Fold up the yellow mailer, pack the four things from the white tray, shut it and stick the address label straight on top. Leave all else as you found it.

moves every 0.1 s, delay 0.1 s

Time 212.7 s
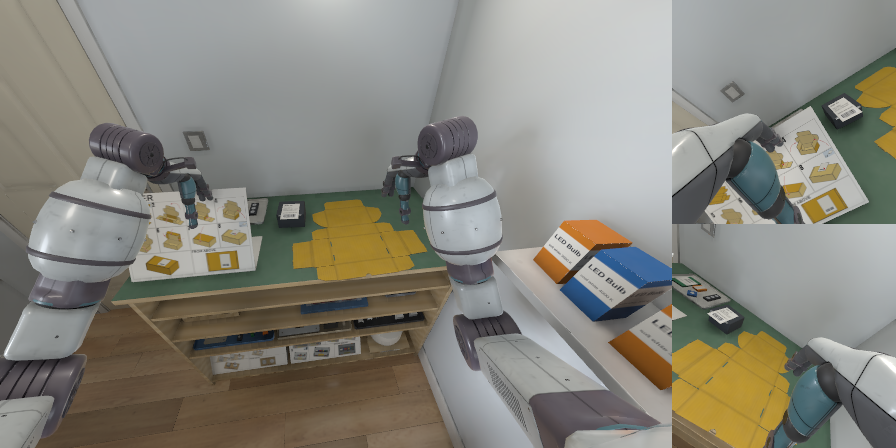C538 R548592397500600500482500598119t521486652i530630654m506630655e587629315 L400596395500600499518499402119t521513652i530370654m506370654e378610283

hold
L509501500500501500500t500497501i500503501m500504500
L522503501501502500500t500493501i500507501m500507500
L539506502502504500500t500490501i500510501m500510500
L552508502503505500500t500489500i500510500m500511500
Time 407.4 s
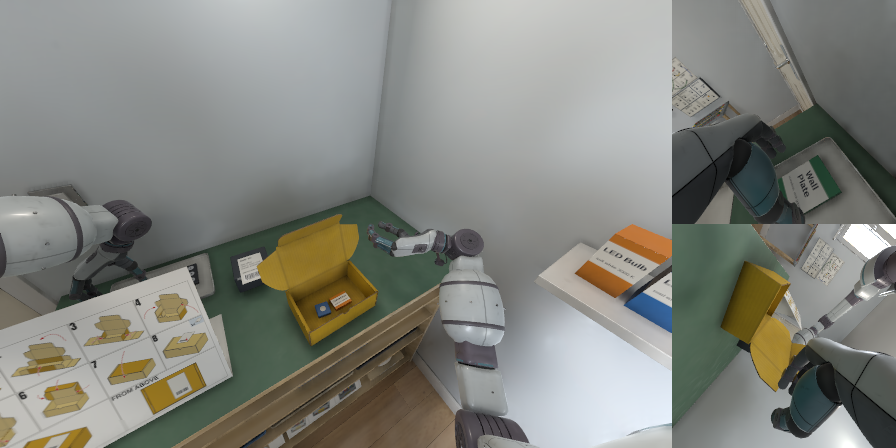C538 R536616396433499575426494433032t521531653i530584654m506584654e579656273 L339643358499600500584501555092t521498653i530386655m506385655e347539272

hold
L499501500
hold
hold
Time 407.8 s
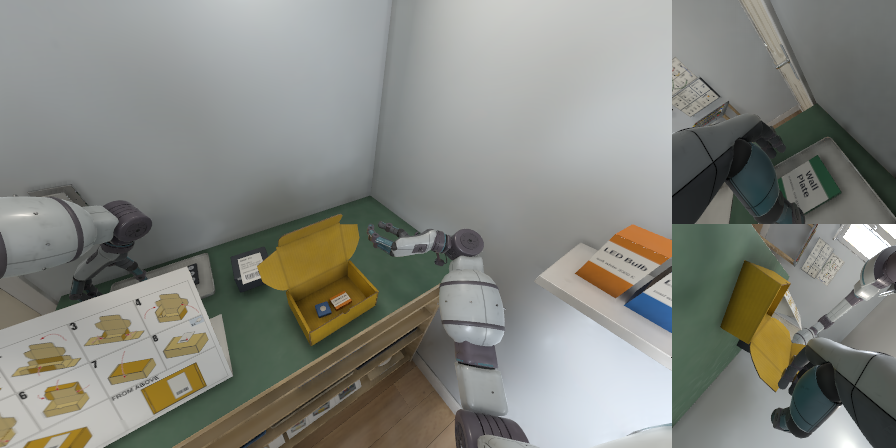C538 R537616397433499575426494433032t521531653i530584654m506584654e579656273 L340644358499600500584501555092t521498653i530386655m506385655e347539272

hold
hold
L501509505
L502517509i500501500m500501500
L502523508
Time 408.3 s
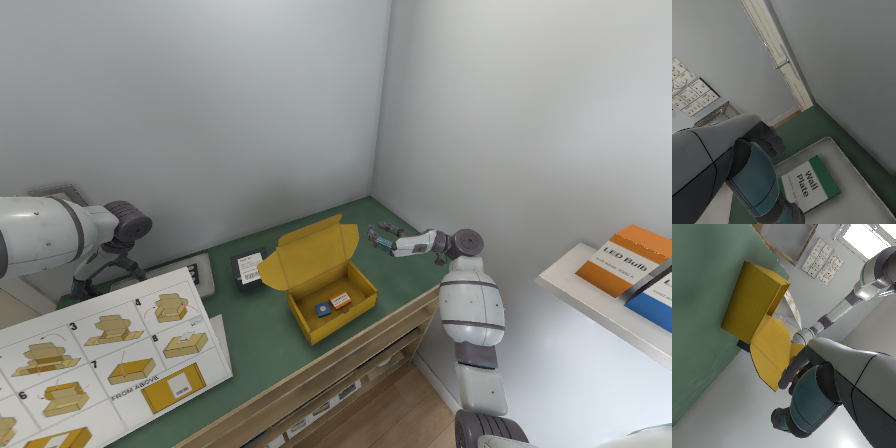C538 R537616397433499575426494433032t521531653i530584654m506584654e579656273 L340646359499600500584501555092t521498653i530386655m506386655e348541275

L501522505
L500520501500500500500
L500515499
L502510501e504502505
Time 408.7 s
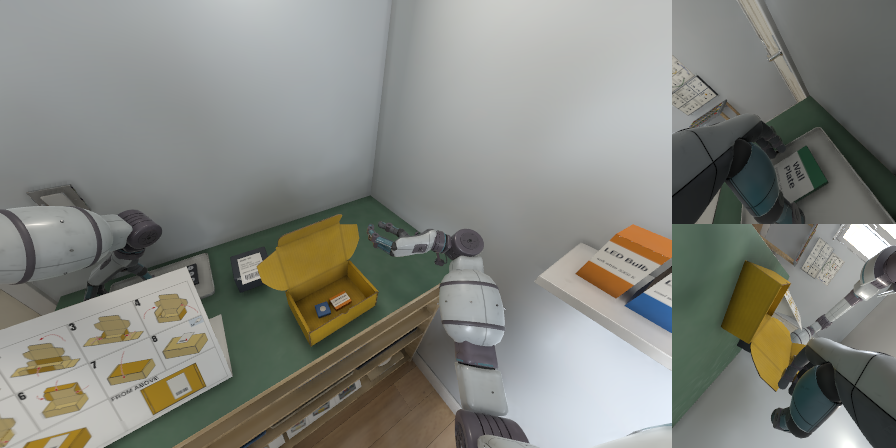C538 R537616396433499575426494433032t521531653i530584654m506584654e579656273 L340654360499600499584502555092t521498653i530387655m506386655e350545277

L504507502
L505506503
L504506502
L503503502
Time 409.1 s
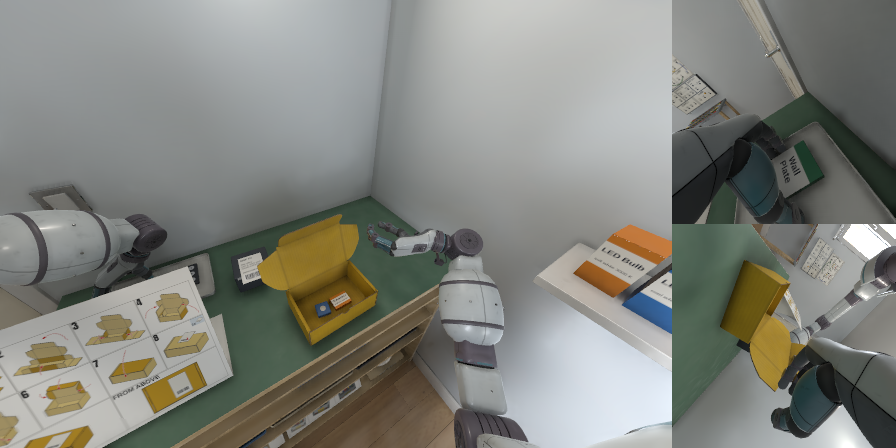C538 R536617397433499575426494433032t521531653i530584654m506584654e579656273 L341658362499600499584501555091t521498653i530386655m506386655e351546280

hold
L501503501
Li499500500m500501500
Lt500499500i499501500m500502500
L501500501t500496500i500499500m500505500
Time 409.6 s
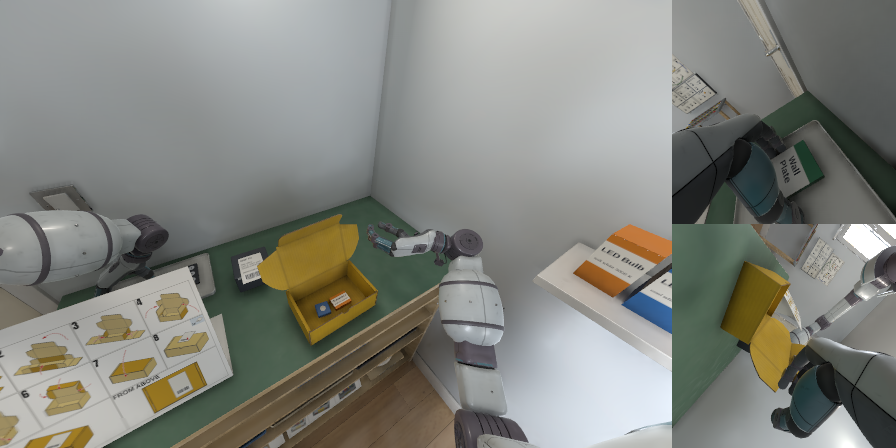C538 R536617397433499575426494433032t521531653i530584654m506584654e579656274 L342658362499600500584501555091t521497653i530386655m506385655e351546280

L501497501t500492500m500509500
L500496501t500490500m500511500
Lt500489500m500511500
Lt500490500m500511500
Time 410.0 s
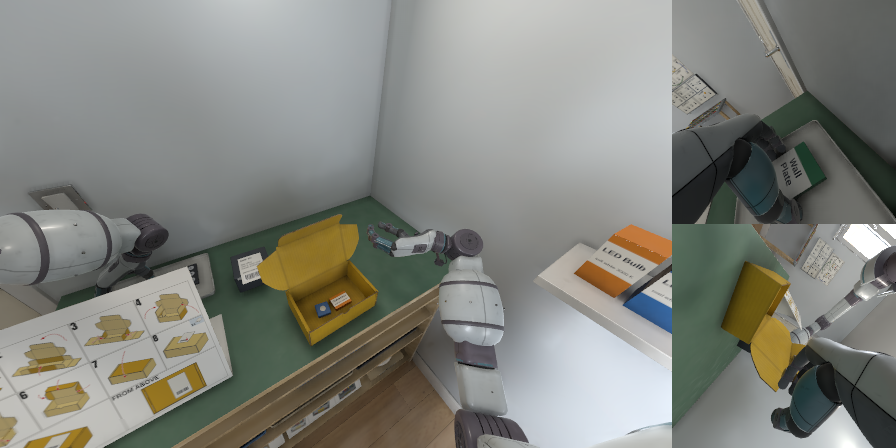C538 R537617397433499575426494433032t521531653i530584654m506584654e579656273 L342657362499600499584501555078t521488653i530386655m506395655e351546280

Lt500497500m500499500
Lt500498500i500503501m500500499
Li500504500
Lt500497500i500504500m500503500
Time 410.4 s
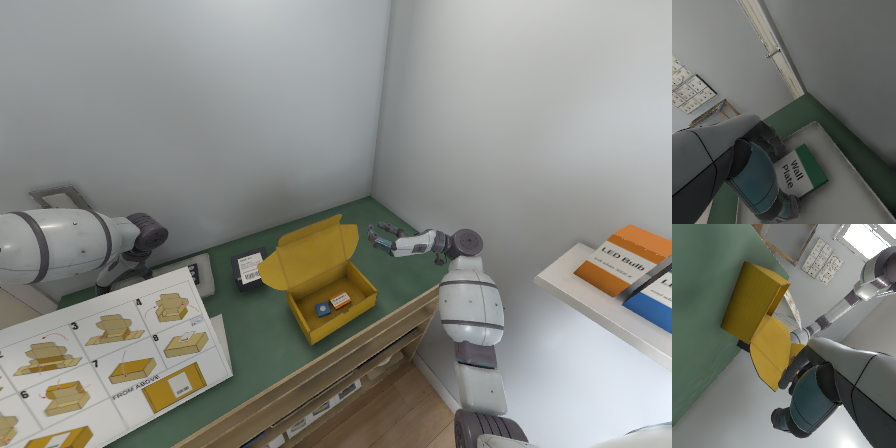C538 R536617397433499575426494433032t521531653i530584654m506584654e579656273 L342656362499600499584501555071t521484653i530387655m506398654e351546280

hold
Lt500496500i500502500m500503500
Lm500503500
Li500502500
Lt500496500m500503500
hold
Lt500495500i500501500m500504500
hold
Lt500495499
hold
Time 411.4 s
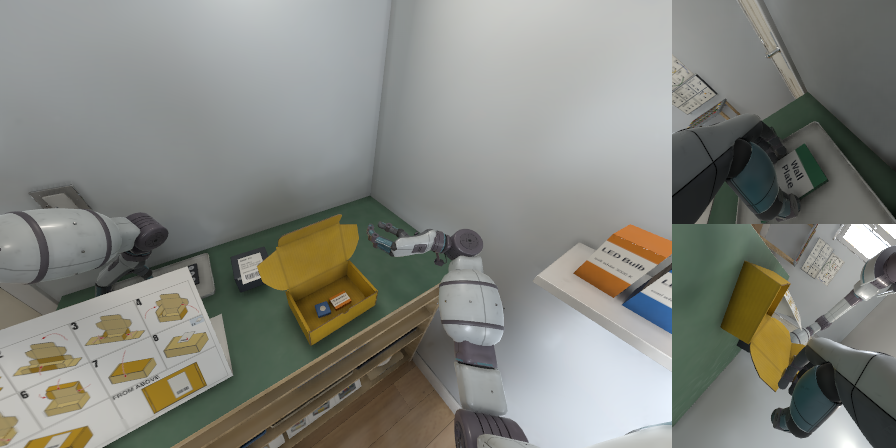C538 R536617397433499575426494433032t521531653i530584654m506584654e579656273 L342656362499600499584502555064t521481653i530393655m506400655e351546280

Lt500494499i500502500m500504499
Lt500494500i500504500m500505500
Lt501493500i500504500m500505500
L500502500t501493500i500503500
L500502500t501493499i500503500m500505499
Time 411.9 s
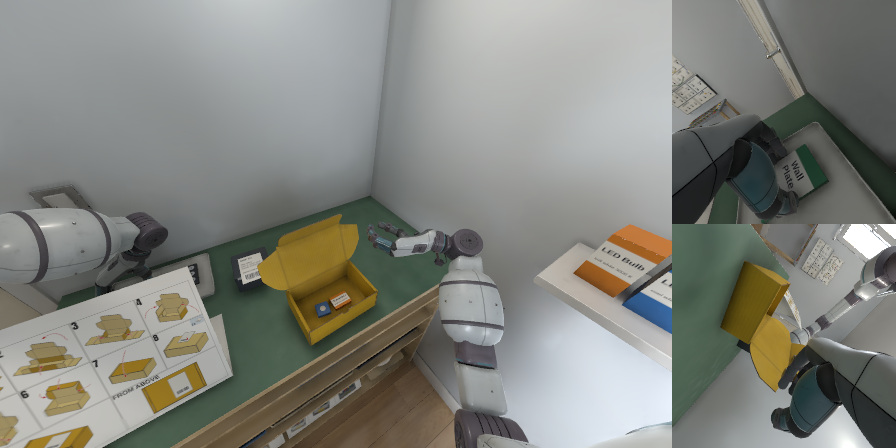C538 R536617397433499575426494433032t521531653i530584654m506584654e579656274 L342656362499600499584501555057t521477653i530397655m506401655e351546280

Lt501493499m500506499
L500502500i500502500
Lt501492499i500502500
Lt501491499i500502500
Lt501490499i500502500m500507499
hold
hold
hold
L500501500
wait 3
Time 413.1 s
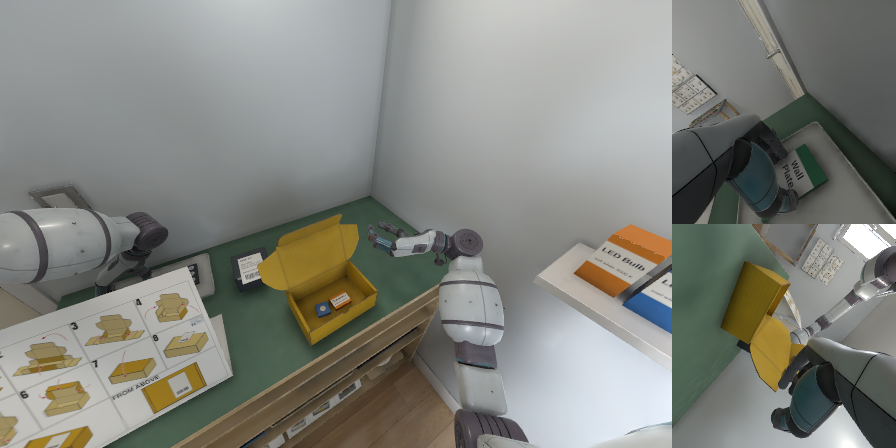C538 R536617397433499575426494433032t521531653i530584654m506584654e579656273 L342656362499600499584501555054t522475653i530401655m506401655e351546280

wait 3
L499497500
L499493500
L500491500
L500489500
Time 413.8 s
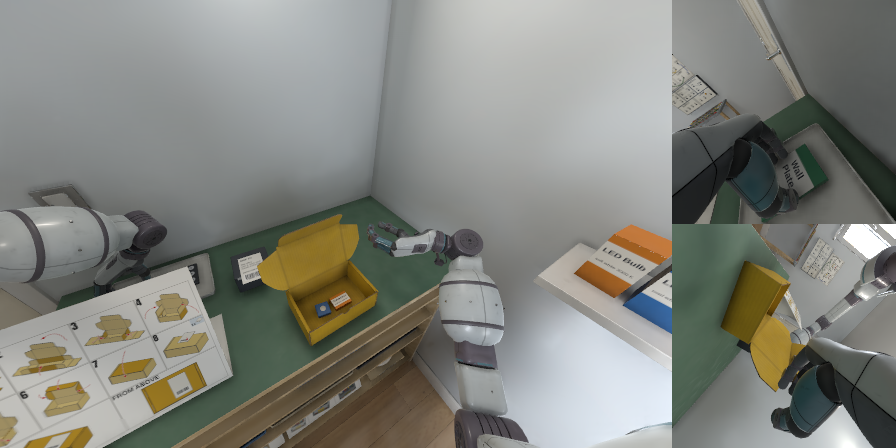C538 R537616397433499575426494433032t521531653i530584654m506584654e579656273 L342653362499600499584501555054t522475653i530401655m505400655e351545279

L500480499
L500472500e497485495
L500478500
hold
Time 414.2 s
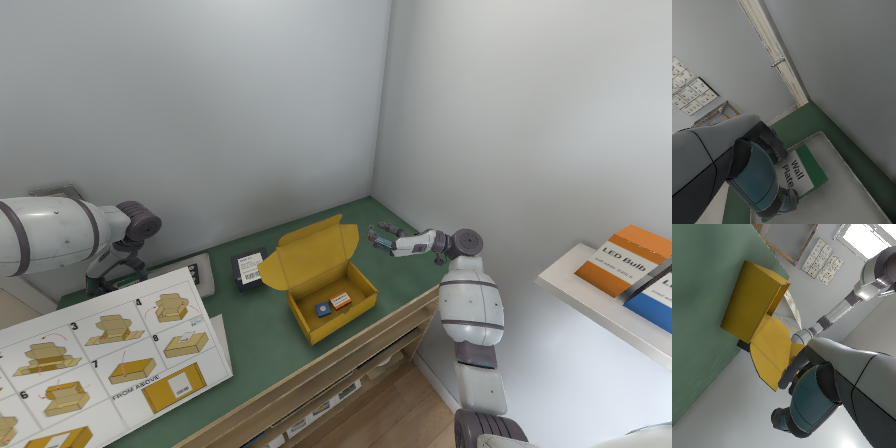C538 R536616397433499575426494433032t521531653i530584654m506584654e579656274 L342645362499600500584501555054t522475653i530401655m505400655e349540277

hold
hold
hold
hold
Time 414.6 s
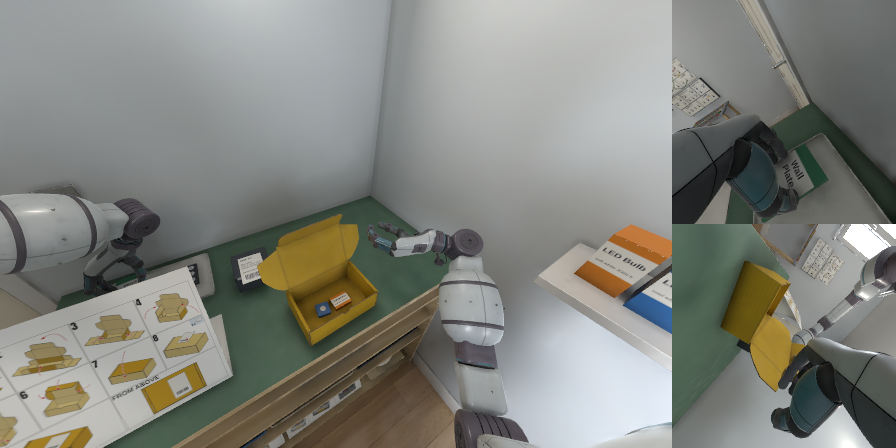C538 R537617397433499575426494433032t521531653i530584654m506584654e579656273 L342645362499600499584501555054t522475653i530401655m505400655e350540277

L501499500
hold
hold
L500500500
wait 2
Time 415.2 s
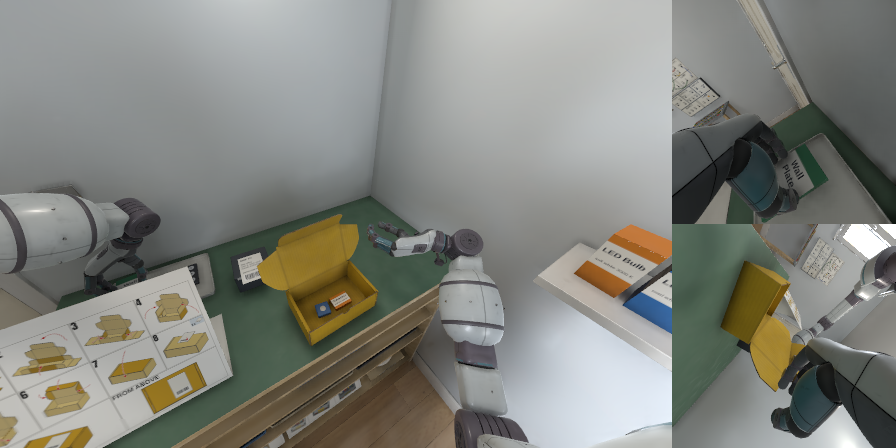C538 R537617397433499575426494433032t521531653i530584654m506584654e579656273 L342644362499600499584501555054t522475653i530401655m505400655e349540277

L512491504499501501500
L525482509499502501500
L540471515499504501500
L547466516499506502500e513482518
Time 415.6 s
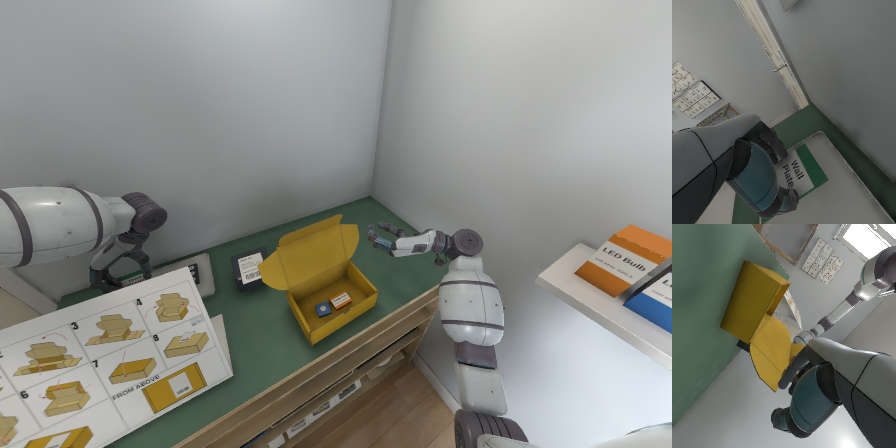C538 R537616397433499575426494433032t521531653i530584654m506584654e579656273 L351638365498600498585503552054t522475653i530401655m505400655e352538280

L551463517498506502500e516480522
L552464517498506502500e519481524
L554468515497506502500e521484525
L556469513497507503500e523483525
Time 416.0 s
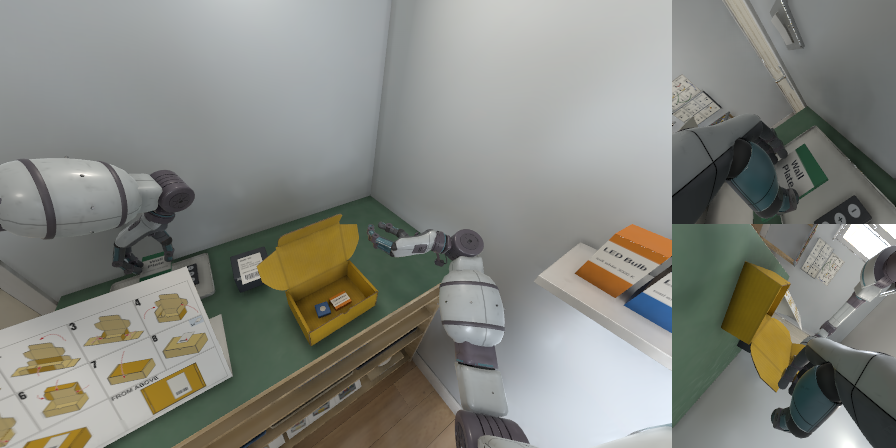C538 R537616397433499575426494433032t521531653i530584654m506584654e579656273 L372623372494600497589507544054t522475653i530401655m505400655e359529289

L560475509496507503500e526486527
L561477507496507504500e529487529
L562477506496507504500e534481530
L562479505496507504500e540474531
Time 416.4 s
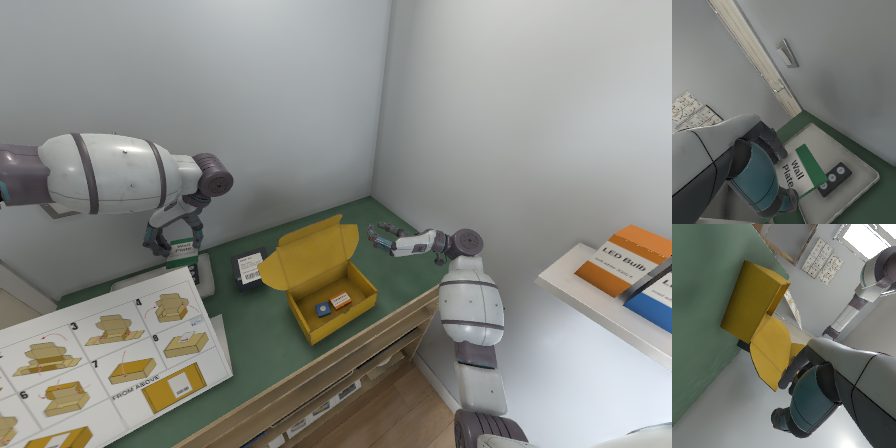C538 R537617397433499575426494433032t521531653i530584654m506584654e579656273 L396613375488599493593514534054t522475653i530401655m505400655e370523300

L562477506496508504500e546468531
L562478505496508504500e550466528
L559480500496508503500e549464522
L554481491497509501500e541464513
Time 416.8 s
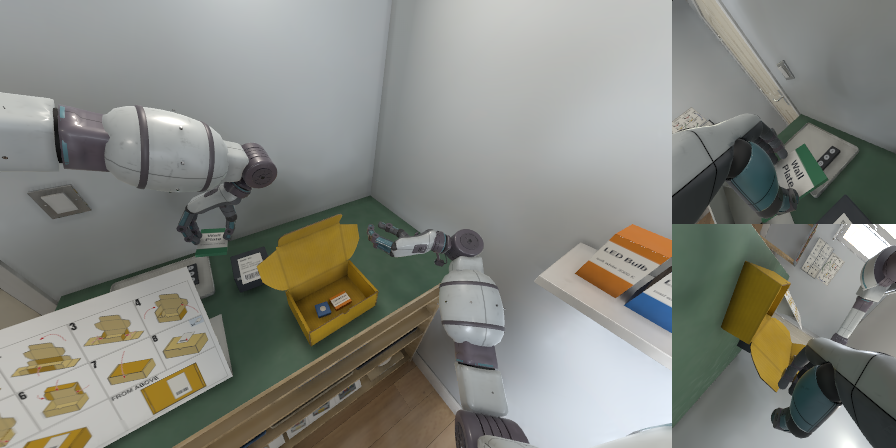C538 R536616397433499575426494434032t521531653i530584654m506584654e579656273 L421604376481598490595521523054t522475653i530401655m505400655e390509311

L544488473499512497500e515474499
L535492457501515494500e491481486
L528494446503517491500e476484477
L526497441503517489500e473487475
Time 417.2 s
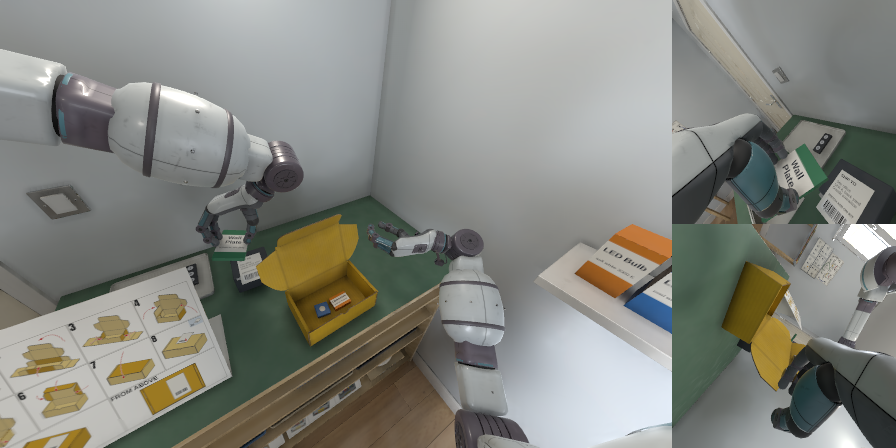C538 R536616397433499575426494433032t521531653i530584654m506584654e579656273 L438600362485599495599515503054t522475653i530401655m505400655e391500308

L526499440502517489500
L528500444502518490500
L534503457502519491500
L540511472502519493500
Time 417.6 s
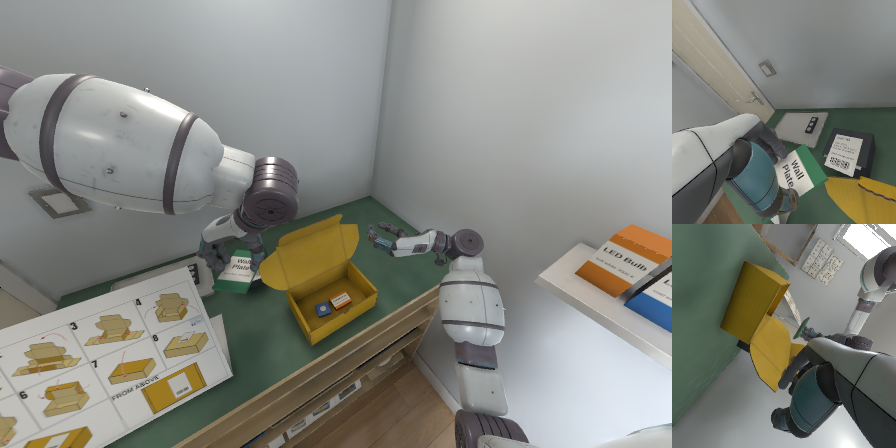C538 R537616397433499575426494433032t521531653i530584654m506584654e579656273 L450600340498600502597503478054t522475653i530401655m505400655e383497301

L548520492502520495500e517517522
L554526507502520496500e530522531
L557528514502521497500e537521533
L557527515502521497500e540518530
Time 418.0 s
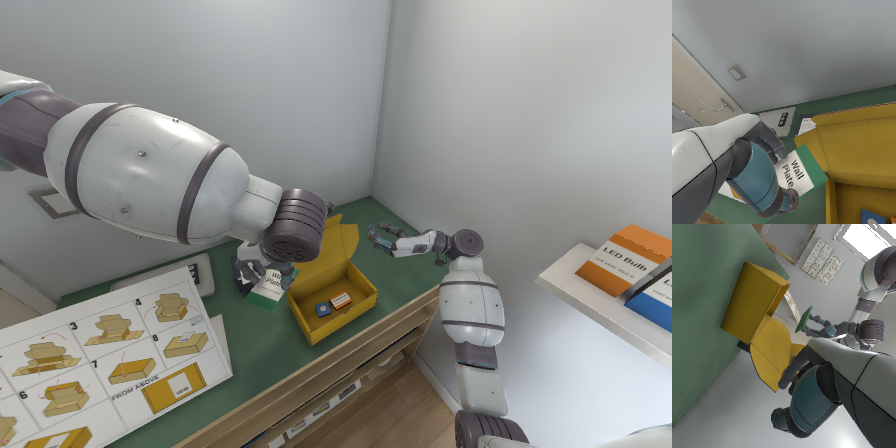C538 R537616396433499575426494434032t521531653i530584654m506584654e579656273 L472609340503600504587499451054t522475653i530401655m505400655e394504312

L557528513503521497500e539518528
L556528513503521497500e538519525
L549530516502521498500e535520521
L539534521500519501500e524532519
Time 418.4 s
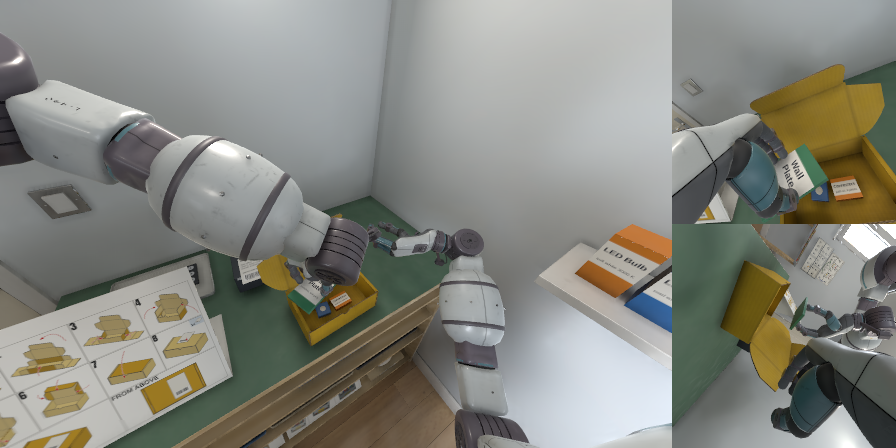C538 R536616397433499575426494433032t521531653i530584654m506584654e579656273 L494621346506600505569499428054t522475653i530401655m505400655e411511323

L522537526498516504500e510544515
L508535528497512506500e498551510
L499522520498507505500e494535504
hold
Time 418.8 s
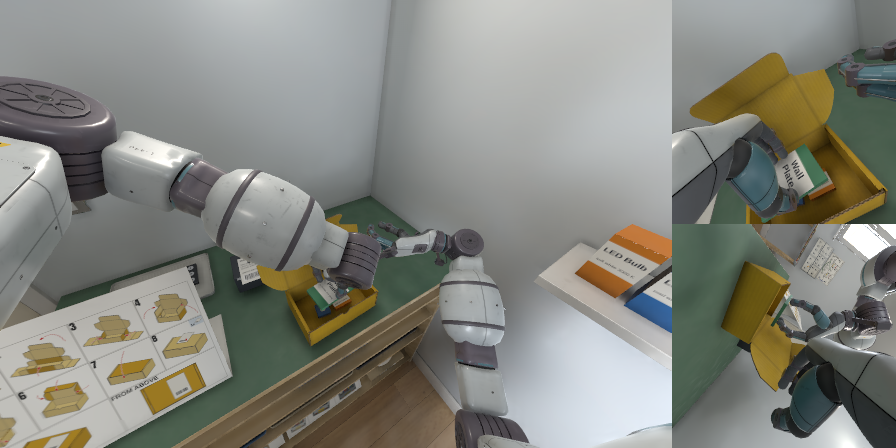C538 R537616396433499575426494434032t521531653i530584654m506584654e579656273 L500635355499600500555500417054t522475653i530401655m505400655e414528327

hold
L500500499
hold
hold
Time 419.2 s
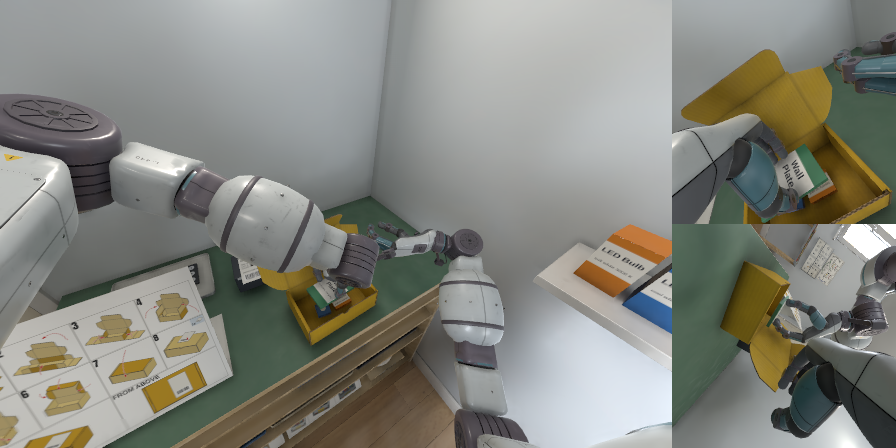C538 R536616397433499575426494433032t521531653i530584654m506584654e579656274 L499635356499600501555501417054t522475653i530401655m505400655e413529328

L499500502
L499500502
L500500501
hold
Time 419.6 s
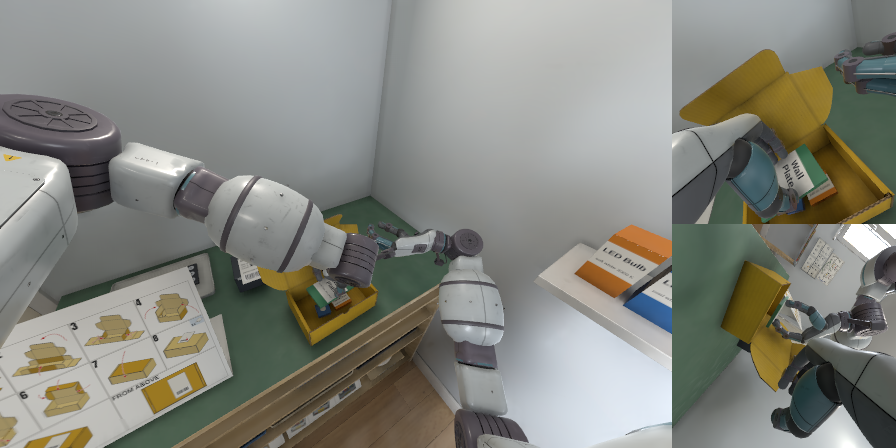C538 R537617397433499575426494433032t521531653i530584654m506584654e579656273 L499635356499600501555501417054t522475653i530401655m505400655e413529328

hold
hold
L501514499
L502527498e501528504
L502529497e498535503
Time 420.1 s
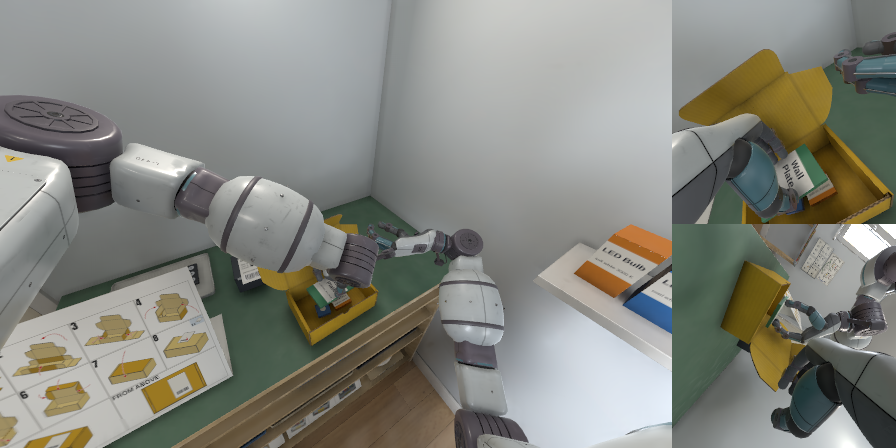C538 R536616397433499575426494433032t521531653i530584654m506584654e579656274 L499638356499600501555501417054t522475653i530401655m505400655e413534329

L500520500e495529501
L500513501
L500514499
L500511499
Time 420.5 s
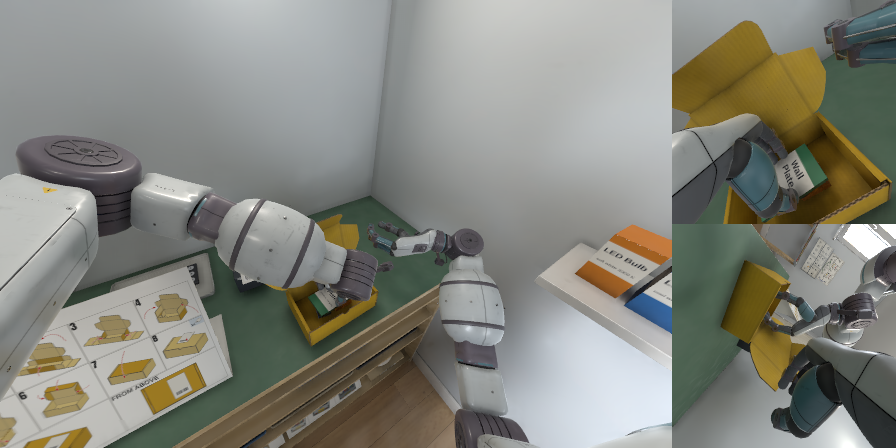C538 R537616396433499575426494433032t521531653i530584654m506584654e579656273 L500647355499600500555501417054t522475653i530401655m505400655e413543329

L500511500
L500508500
hold
hold
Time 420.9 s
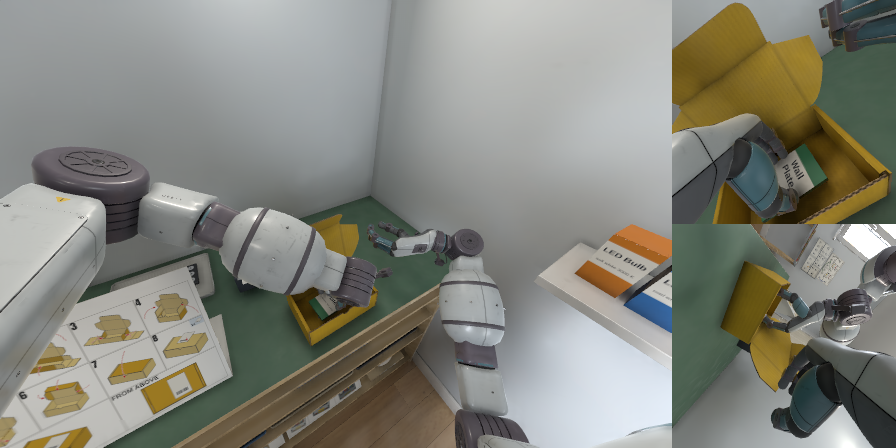C538 R537616396433499575426494433032t521531653i530584654m506584654e579656273 L500650355499600500555501417054t522475653i530401655m505400655e413545329

hold
hold
hold
L500500499
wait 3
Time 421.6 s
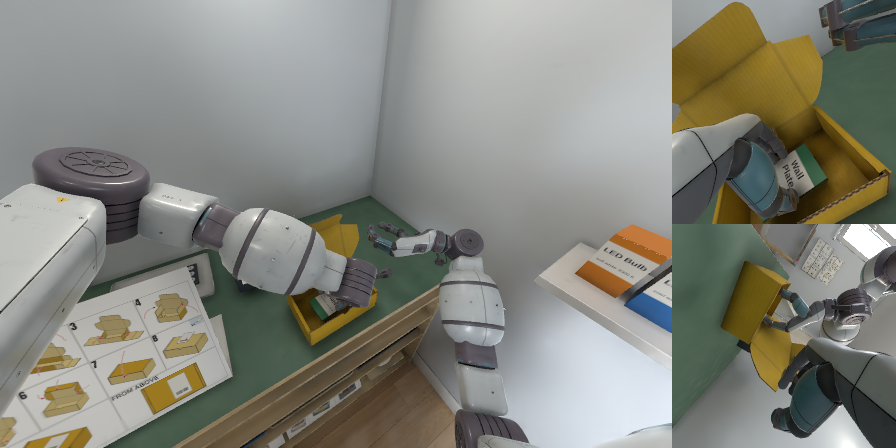C538 R537616397433499575426494433032t521531653i530584654m506584654e579656273 L500650355499600501555501417054t522475653i530401655m505400655e413545329

Lt500493499m501507498
Lt500500499i500499500m501503499
Lt499508500i500498500m500499499
Lt499510500i500497499m500498499
Lt499510501i500498500m500497500
Lt500505500i500499500
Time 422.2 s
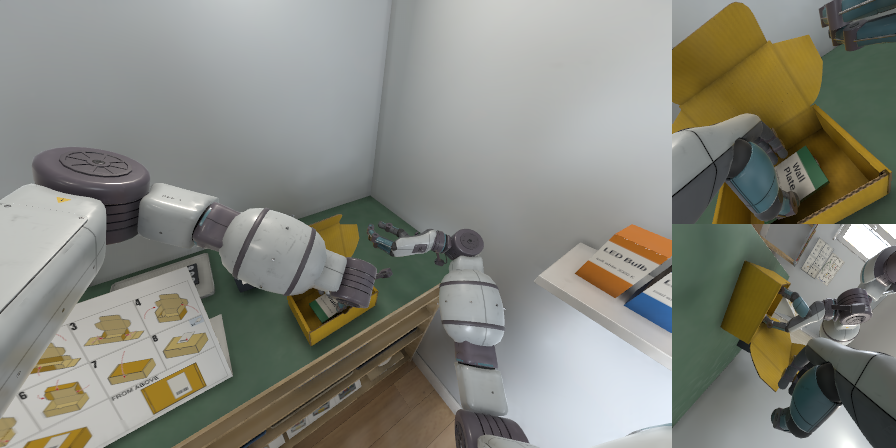C538 R537616397433499575426494433032t521531653i530584654m506584654e579656273 L500650355499600501555501417063t521483653i530399655m506399654e413545329

hold
hold
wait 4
L501487499t500495500i500503500m500504500e499490499
L501474498t500494500i500505500m500505500e497481498
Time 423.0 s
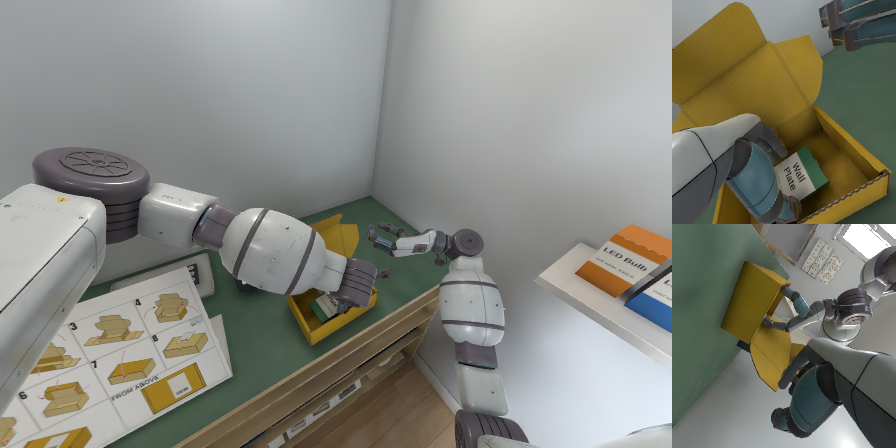C538 R537616397433499575426494433032t521531653i530584654m506584654e579656273 L500650355499600501555501417067t521486653i530398655m506398655e413544329

L501465498i500505500m500505500e495476497
L501468496500500499500t500499500i500501500m500501500e494481497
L501468491501497497500t500494499i500504499m500502499e491484496
L500467485503494494500t500500501i500502500m500502500e488487494
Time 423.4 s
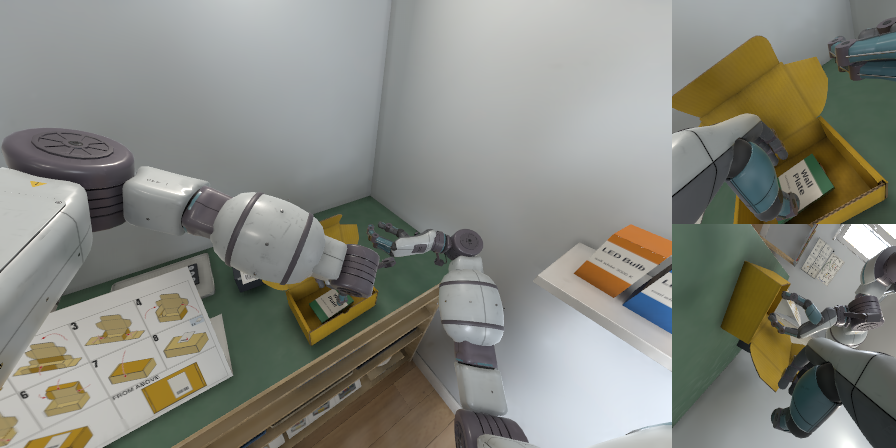C538 R537617397433499575426494433032t521531653i530584654m506584654e579656273 L500637354500600501555501417057t521481653i530403655m506403655e410536328

L491464480503490493500t500499500e481487491
L478463477502486494500t500493500i500505500m500503500e474486488
L462465480500483497500t500499500i500501500m499500500e467485483
L450469485498481501500t500501500i500499500m500499500e463484479
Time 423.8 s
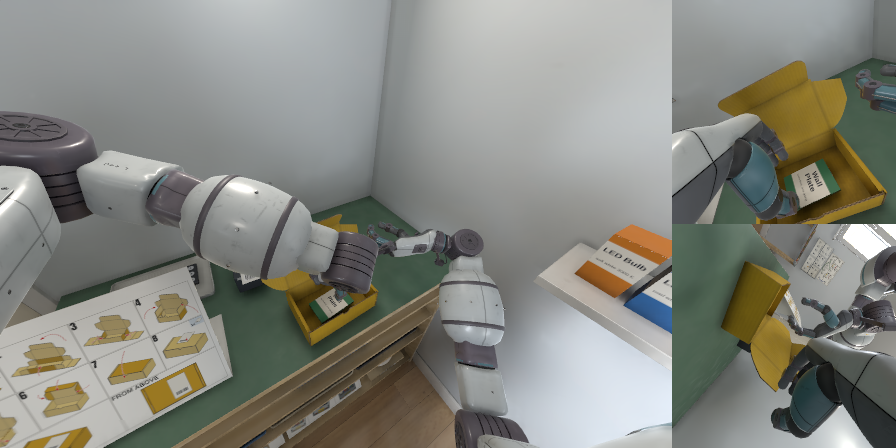C538 R537616396433499575426494433032t521531653i530584654m506584654e579656273 L495622345508599506568499427049t521476653i530408655m506406654e400530322

L443472488497480503500m500499500e462484476
L442474488496479503500e462485474
L442474487496479503500e461486471
L443473488496480503500e463482469
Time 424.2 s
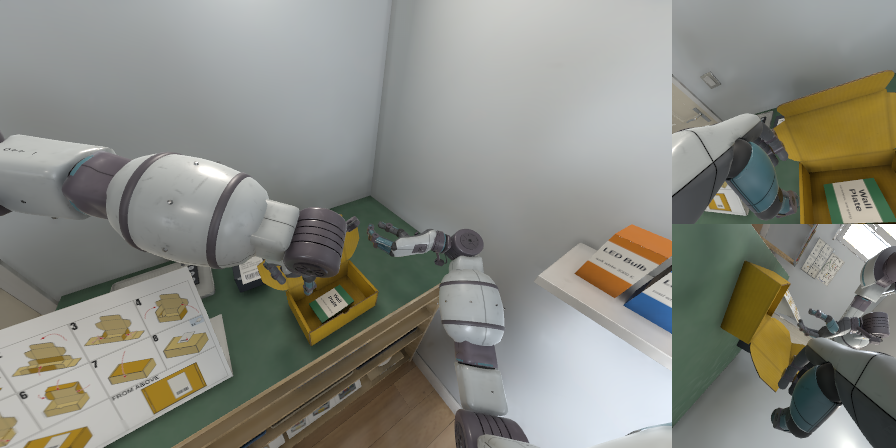C538 R537617397433499575426494433032t521531653i530584654m506584654e579656273 L472610340505600505586498448053t521478653i530405655m506405654e383524311

L445475494496480504500e474466470
L450480504496480505500e488449474
L458485524497481507500e509446486
L466494542496482509500e519467502
